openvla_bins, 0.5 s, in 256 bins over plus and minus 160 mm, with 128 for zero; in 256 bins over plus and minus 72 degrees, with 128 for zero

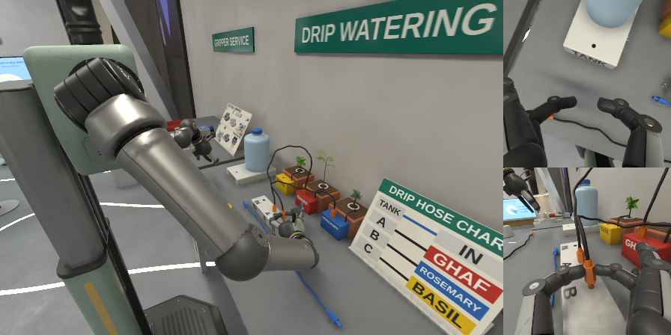R 119 178 916, -19 -37 91, 98 -12 15, 10, tips 0 -11 129, 23 79 145, 0 16 130, -23 79 145. L -191 -23 1179, 36 64 68, 69 31 -66, 28, tips 0 23 129, 23 -103 129, 0 -22 130, -23 -102 129. Base. Camera 1452, -3 -89 -46

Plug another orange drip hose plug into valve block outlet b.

128 129 128 128 128 128 0 128 129 127 128 127 128 128 128 128 128 127 128 128 128 128 128 128 128 56 128 128 128 128 128 128 128 128 128 128 128 128 128 128 128
